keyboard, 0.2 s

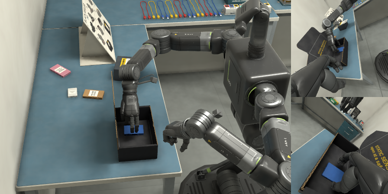R -34 1129 1169, 0 100 0, 5 0 -100, 60, tips 15 9 124, 24 84 126, 6 85 126, -10 40 66, -21 39 60. L 131 1009 938, 1 100 0, 60 -1 -80, 30, tips 15 -24 124, 24 -70 125, 6 -69 125, -10 -40 66, -22 -40 59. Base. Camera 1175, 1 64 77, 100 -1 0

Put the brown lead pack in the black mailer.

R> a1 r39 w15 z6 thumb 0 -6 0 index 0 7 0 middle 0 5 0
